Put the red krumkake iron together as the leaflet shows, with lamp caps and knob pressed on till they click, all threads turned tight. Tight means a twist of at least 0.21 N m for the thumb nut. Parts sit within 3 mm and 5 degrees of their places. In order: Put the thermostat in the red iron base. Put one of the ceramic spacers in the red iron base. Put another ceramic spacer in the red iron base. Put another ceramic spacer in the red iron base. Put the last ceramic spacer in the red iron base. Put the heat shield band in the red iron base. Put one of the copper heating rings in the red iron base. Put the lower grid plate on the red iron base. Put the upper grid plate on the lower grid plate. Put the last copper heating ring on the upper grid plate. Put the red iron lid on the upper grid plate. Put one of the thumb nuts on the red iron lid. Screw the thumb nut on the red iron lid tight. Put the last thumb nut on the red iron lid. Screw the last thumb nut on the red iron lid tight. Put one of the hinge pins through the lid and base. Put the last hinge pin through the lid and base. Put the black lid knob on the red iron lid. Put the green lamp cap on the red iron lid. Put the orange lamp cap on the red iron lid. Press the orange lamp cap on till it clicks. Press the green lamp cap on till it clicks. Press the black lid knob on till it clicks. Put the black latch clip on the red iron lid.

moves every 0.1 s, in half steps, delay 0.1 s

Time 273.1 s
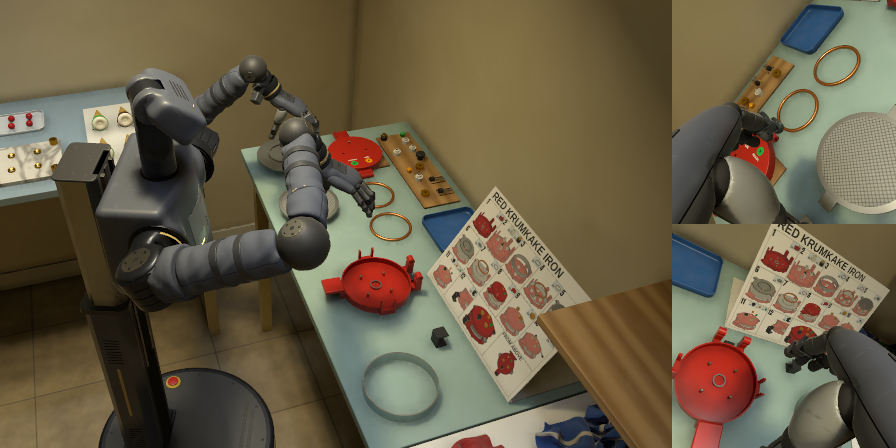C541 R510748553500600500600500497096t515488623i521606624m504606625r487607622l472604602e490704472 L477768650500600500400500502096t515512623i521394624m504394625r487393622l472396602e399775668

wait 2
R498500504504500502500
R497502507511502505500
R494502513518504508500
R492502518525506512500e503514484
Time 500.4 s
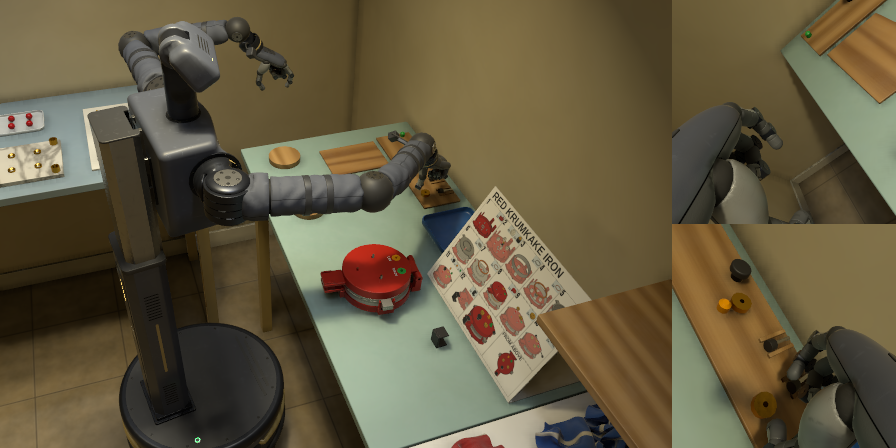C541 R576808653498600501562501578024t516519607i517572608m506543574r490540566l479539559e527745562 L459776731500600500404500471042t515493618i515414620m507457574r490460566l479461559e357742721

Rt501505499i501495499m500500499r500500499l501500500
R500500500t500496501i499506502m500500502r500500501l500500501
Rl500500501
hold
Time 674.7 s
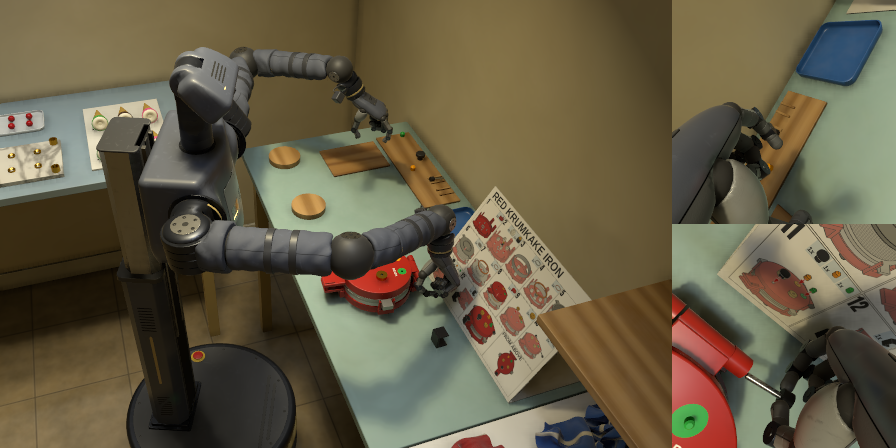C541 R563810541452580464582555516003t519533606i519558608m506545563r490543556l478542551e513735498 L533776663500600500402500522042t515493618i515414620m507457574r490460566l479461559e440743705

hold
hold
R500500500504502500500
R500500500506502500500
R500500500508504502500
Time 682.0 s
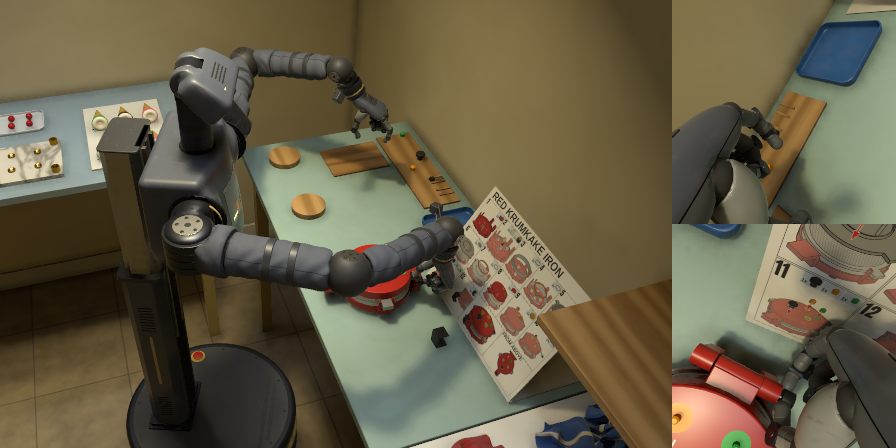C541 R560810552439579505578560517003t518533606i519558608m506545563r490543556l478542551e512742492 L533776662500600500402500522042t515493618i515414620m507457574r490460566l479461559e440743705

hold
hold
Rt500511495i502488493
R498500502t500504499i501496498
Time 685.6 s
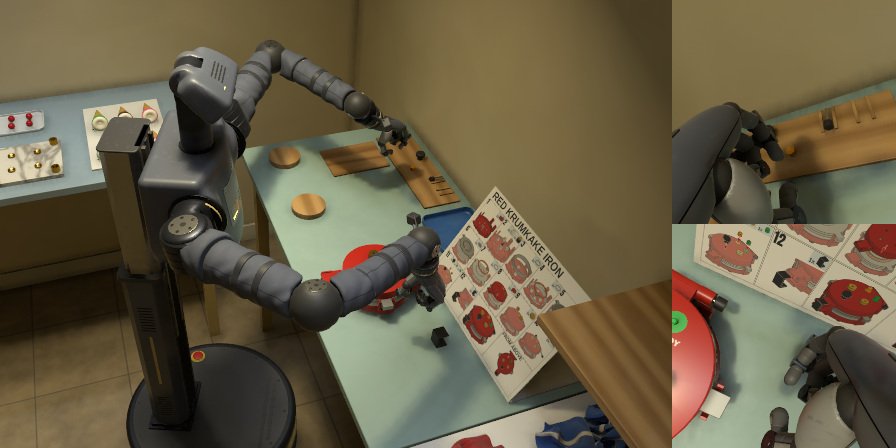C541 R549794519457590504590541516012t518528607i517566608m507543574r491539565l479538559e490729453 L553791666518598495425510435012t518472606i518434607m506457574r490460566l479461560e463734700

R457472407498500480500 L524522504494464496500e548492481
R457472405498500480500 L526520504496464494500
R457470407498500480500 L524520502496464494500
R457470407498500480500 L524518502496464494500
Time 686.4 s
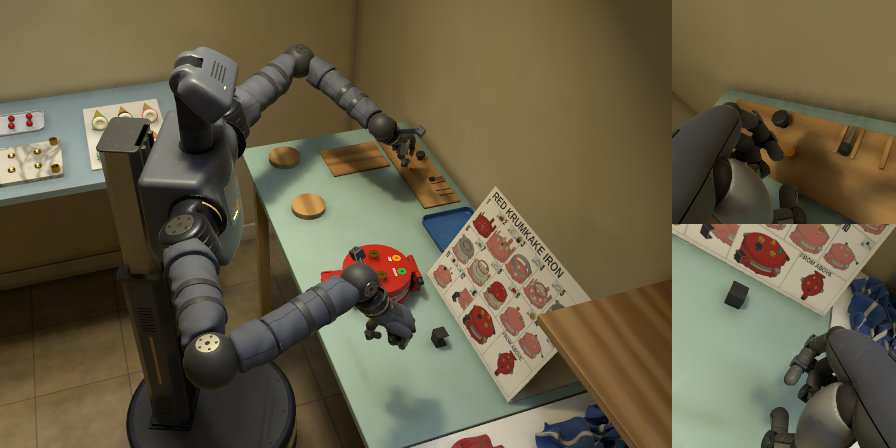C541 R533782481486599501598514514012t518528607i517566608m507543574r490540566l479539559e450735430 L564799668526596499467508406012t518472606i518434607m506457574r490460566l479461560e481733691

R465476424498500484500 L526520502496466494500
R473482442498500488500 L526520504496464494500
R483488462500500492500 L526520504494464496500
R492494482 L526520504494464496500
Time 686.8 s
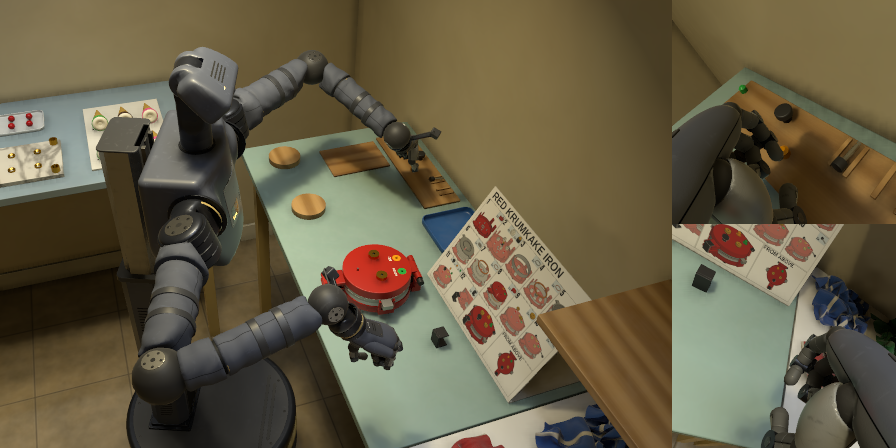C541 R525777465499600500599501514012t518528607i517566608m507543574r490540566l479539559e431741427 L569803668530595504493506400012t518472606i518434607m506457574r490460566l479461560e490734684

R498498494 L526520504496464494500
L524520502496468494500
L522516502496472496500
L516512502496478498500
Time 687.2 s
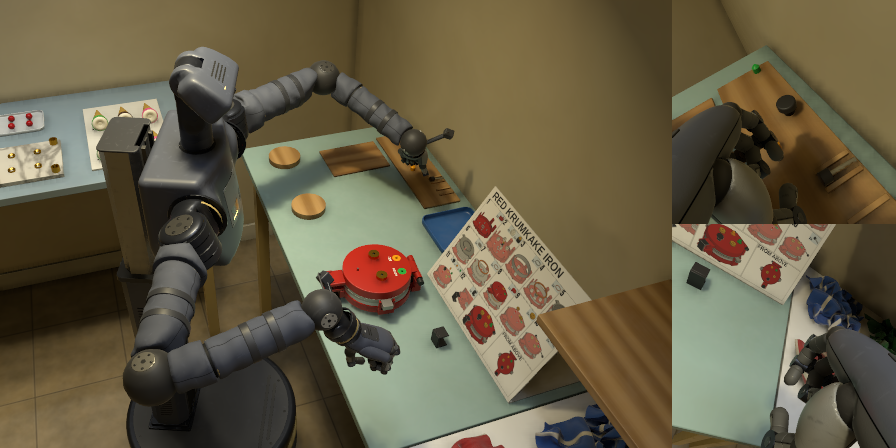C541 R524777463500600501599500514012t518528607i517566608m507543574r490540566l479539559e428742427 L576808669532594509522502402012t518472606i518434607m506457574r490460566l479461560e499739675

L510508502498484498500
hold
L502500500
L500500500500500500500
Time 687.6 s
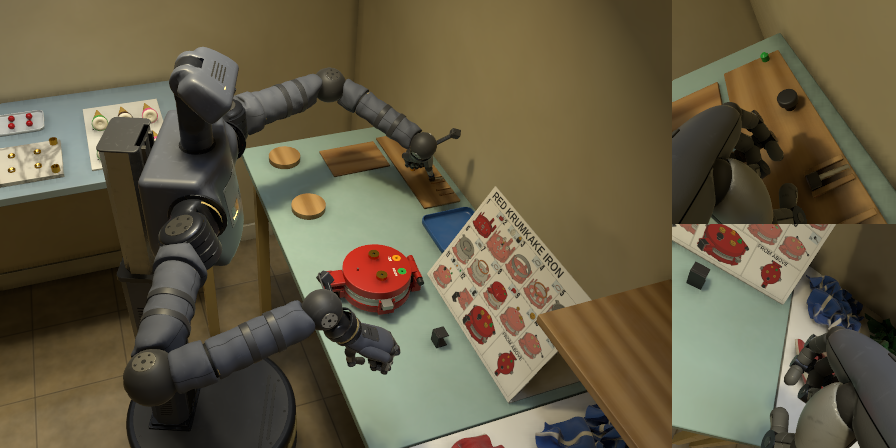C541 R524777463500600501599500514012t518528607i517566608m507543574r490540566l479539559e428742427 L578810670532594511531500405012t518472606i518434607m506457574r490460566l479461560e501740673

hold
L502502500e502494496
L512514504500498500500
L522524506500494500500
L524534508500494500500
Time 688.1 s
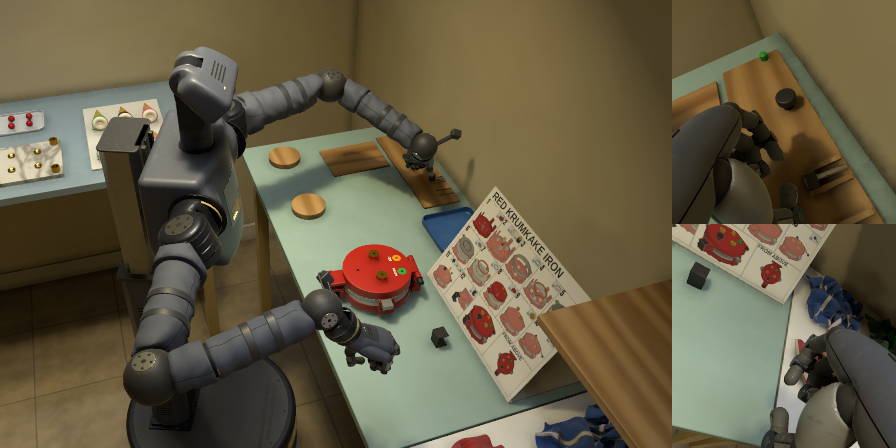C541 R524777463500600501599500514012t518528607i517566608m507543574r490540566l479539559e428742427 L579811670532594511532500405012t518472606i518434607m506457574r490460566l479461560e502740671

L522534506500496498500
L512530504
L504524502500498500500
L500514500
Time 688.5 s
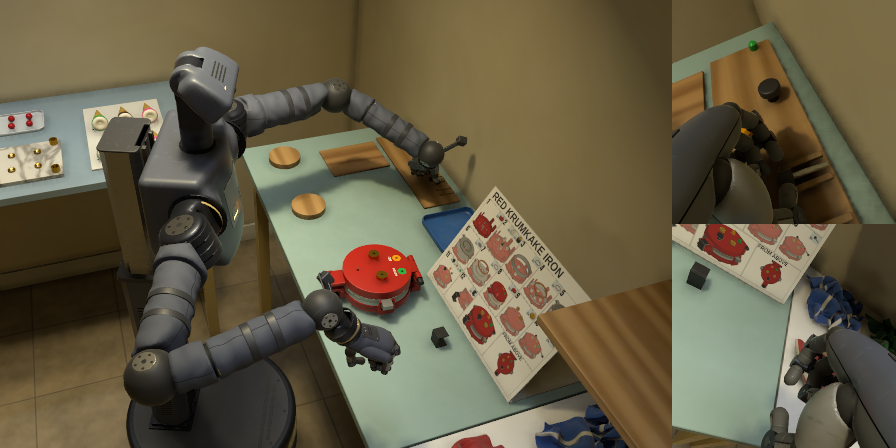C541 R525777463500600501599500514012t518528607i517566608m507543574r490540566l479539559e428742427 L583818672532594512535500406012t518472606i518434607m506457574r490460566l479461560e506746666

hold
hold
Lt500496500i500504501
Lt500495500
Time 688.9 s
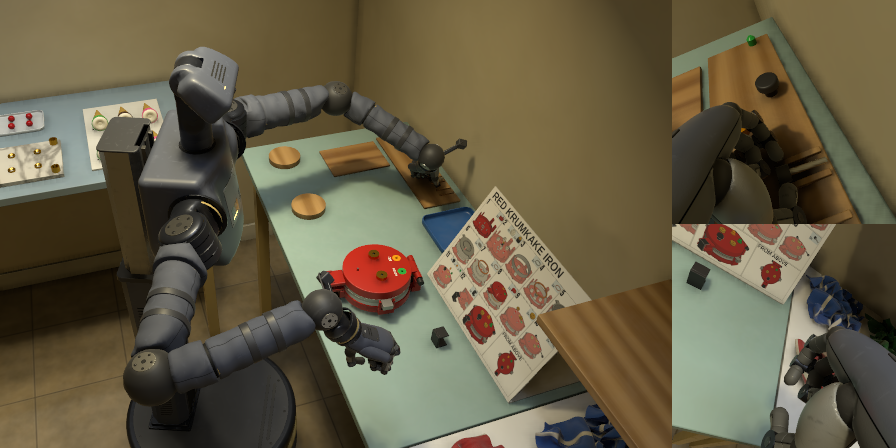C541 R524777463500600501599500514012t518528607i517566608m507543574r490540566l479539559e428742427 L583820671532594512535500407012t518472606i518434607m506457574r490460566l479461560e506746666

Li500505500
Li501505500
Li501505500
Lt500499500i501505500
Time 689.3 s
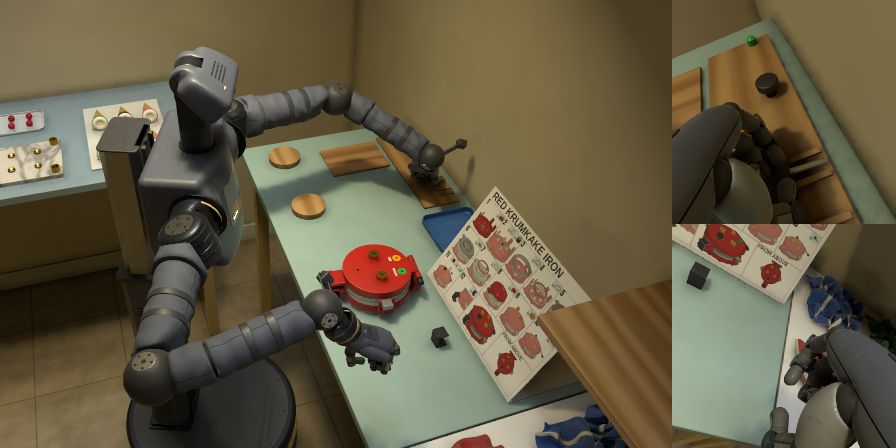C541 R524777463500600501599500514012t518528607i517566608m507543574r490540566l479539559e428742427 L583820671532594512535500407004t518467606i518439608m506457574r490460566l479461560e506746666

Li500501500
Lt501496498i501505497m500500499r500500499l500500499
Lt501491495i501509494m500500497r500500497l500500497
Lt501488493i502513492
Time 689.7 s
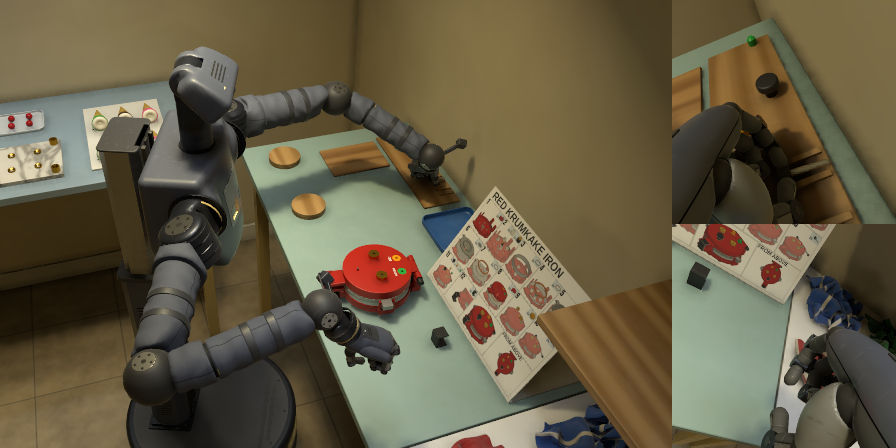C541 R524777463500600501599500514012t518528607i517566608m507543574r490540566l479539559e428742427 L583819672532594512535500407003t518467607i519441608m506457574r490460566l479461559e506746666

Lt501489494i502511493m500500497r500500497
Lt500492496i502508496m500500497r500500497l501499497
Lt500493496m500500497
Lm500500497r500500497
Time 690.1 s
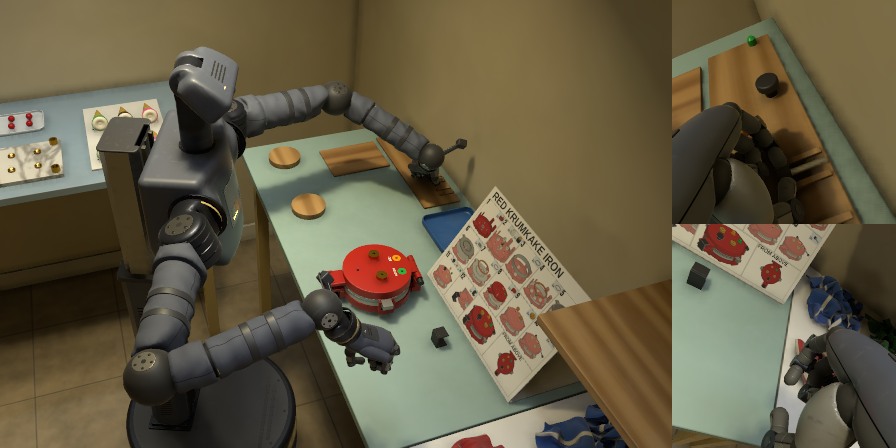C541 R524777463500600501599500514012t518528607i517566608m507543574r490540566l479539559e428742427 L583820672532594512535500407003t518467606i519441608m506457569r490460561l479460555e506746666

Li501508496m500500497r500500497l500500498
hold
L500490500m500500497r500499497l500500498
L500480498
